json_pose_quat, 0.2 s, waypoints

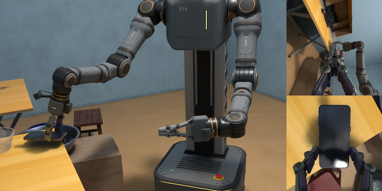R 601 -433 46, 7 -32 -95, -98 -20 -1, 75. L 608 20 103, 34 -94 -5, -17 -12 98, 0. Camera 1575 376 535, -88 -38 -28, -38 92 -6
{"right": {"position": [0.601, -0.433, 0.046], "rotation": [0.101, 0.763, -0.626, 0.129], "gripper": 0.075}, "left": {"position": [0.608, 0.020, 0.103], "rotation": [0.662, 0.724, 0.052, 0.188], "gripper": 0.000}}

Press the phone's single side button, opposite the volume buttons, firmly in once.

{"right": {"position": [0.607, -0.414, 0.092], "rotation": [0.093, 0.738, -0.657, 0.121], "gripper": 0.055}, "left": {"position": [0.608, 0.021, 0.103]}}
